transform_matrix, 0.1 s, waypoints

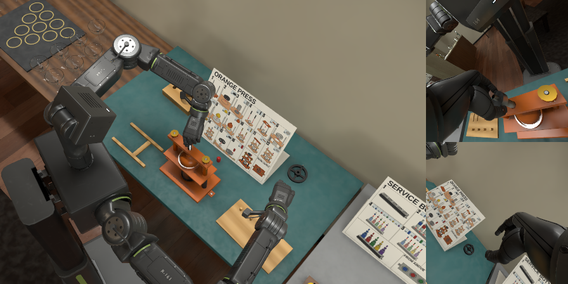R 560 -315 377, 35 25 -91, 74 52 42, 23, tips 12 15 104, 13 64 105, 5 37 62, -8 34 55, -18 33 50. L 454 42 277, 1 -2 -100, 82 58 0, 14, tips 12 -21 104, 12 -57 105, 6 -38 53, -8 -36 47, -18 -35 43. Base. Camera 32 -661 1622, 31 42 -85, 84 -54 5
right matrix: -0.577 0.740 0.346 0.560 0.817 0.521 0.246 -0.315 0.002 0.425 -0.905 0.377; gripper: 0.023; thumb: 0.012 0.015 0.104; index: 0.013 0.064 0.105; middle: 0.005 0.037 0.062; ring: -0.008 0.034 0.055; little: -0.018 0.033 0.050
left matrix: -0.578 0.816 0.012 0.454 0.816 0.578 -0.023 0.042 -0.025 -0.004 -1.000 0.277; gripper: 0.014; thumb: 0.012 -0.021 0.104; index: 0.012 -0.057 0.105; middle: 0.006 -0.038 0.053; ring: -0.008 -0.036 0.047; little: -0.018 -0.035 0.043
base: 0.000 0.000 0.000

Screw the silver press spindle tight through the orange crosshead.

right matrix: -0.576 0.741 0.346 0.560 0.817 0.521 0.245 -0.315 0.001 0.424 -0.906 0.377; thumb: 0.013 0.015 0.104; middle: 0.005 0.037 0.061
left matrix: -0.579 0.816 0.002 0.451 0.816 0.579 -0.007 0.041 -0.007 -0.003 -1.000 0.278; gripper: 0.000; thumb: 0.012 -0.033 0.101; index: 0.014 -0.043 0.101; ring: -0.008 -0.035 0.048; little: -0.018 -0.034 0.043
base: 0.000 0.000 -0.001
